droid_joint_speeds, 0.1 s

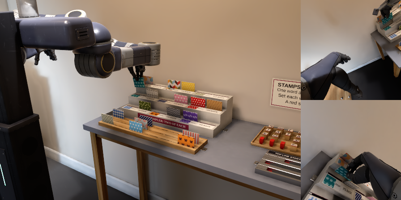R joints 2 85 -89 62 38 -79 71, 658 -7 186, 14 -16 -98, 98 -15 16, 0, tips 15 39 125, 24 54 125, 6 53 126, -10 40 61, -21 40 56. L joints -24 110 69 121 -80 -102 -95, 372 351 320, 0 0 -100, -100 0 0, 96, tips 15 12 123, 21 -106 124, 4 -106 125, -13 -107 122, -28 -104 102. Torso joints 568. Base. Camera -626 -808 589, 82 47 -33, 48 -88 -5

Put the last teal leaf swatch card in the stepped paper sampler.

[-0.05, -0.11, -0.07, -0.10, -0.14, 0.11, 0.08, 1.00, 0.000, 0.000, 0.000, 0.000, 0.000, 0.000, 0.000, 0.000, 0.000, 0.000, 0.000, 0.000, 0.000, 0.000, 0.000, 0.00, 0.03, -0.05, -0.03, -0.04, -0.02, 0.03, 0.00, 0.000, 0.000, 0.000, 0.000, 0.000, 0.000, 0.000, 0.000, 0.000, 0.000, 0.000, 0.000, 0.000, 0.000, 0.000, -0.018, 0.000, 0.000, 0.00]
